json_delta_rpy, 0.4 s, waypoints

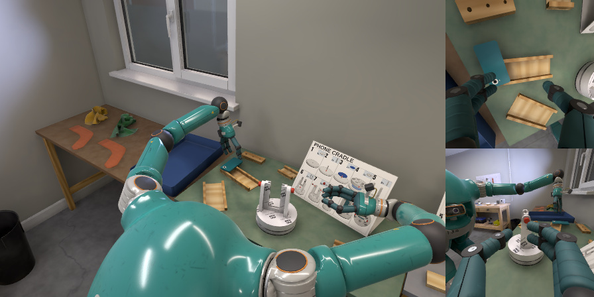R 536 -168 179, -29 96 1, 96 29 1, 23, tips 0 -20 145, 12 20 147, -12 20 146. L 661 297 122, 6 -27 -96, -37 -90 23, 78, tips 0 48 146, 12 -47 147, -12 -47 147. Base. Camera -294 -351 855, 69 51 -52, 59 -81 -2

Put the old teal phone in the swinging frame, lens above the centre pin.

{"right": {"position": {"x": -0.2, "y": -0.4, "z": -0.2}, "thumb": {"thumb_x": 0.0, "thumb_y": -0.3, "thumb_z": 0.0}, "index": {"index_x": 0.0, "index_y": 0.4, "index_z": 0.2}, "middle": {"middle_x": 0.0, "middle_y": 0.3, "middle_z": -0.1}}, "left": {"position": {"x": 37.9, "y": 35.3, "z": -30.7}, "rotation": {"roll": 15.3, "pitch": 3.3, "yaw": 18.7}, "thumb": {"thumb_x": 0.0, "thumb_y": 0.2, "thumb_z": 0.0}, "index": {"index_x": 0.0, "index_y": -0.3, "index_z": 0.0}, "middle": {"middle_x": 0.0, "middle_y": 0.0, "middle_z": -0.1}}, "base": {"forward": 0.1, "left": 0.0, "turn_left": 0.0}}
